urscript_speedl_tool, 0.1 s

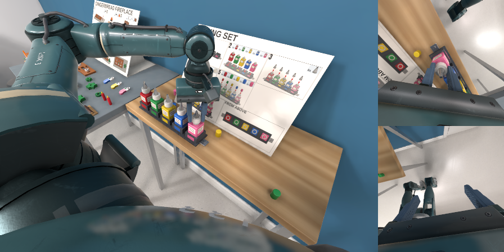R 415 188 -106, 0 100 0, 75 0 -67, 110. L 22 336 365, 0 100 -1, -100 -1 -7, 28. Base. Camera 429, 0 72 70, 100 0 0

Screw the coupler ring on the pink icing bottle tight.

speedl(in_tool([0.000, 0.000, 0.000, 0.00, 0.00, 0.00]), a=5) # right
rq_move(0) # right
speedl(in_tool([0.001, 0.000, -0.004, -0.02, -0.01, 2.17]), a=5) # left
rq_move(198) # left
set_base([0.000, 0.000, 0.00])
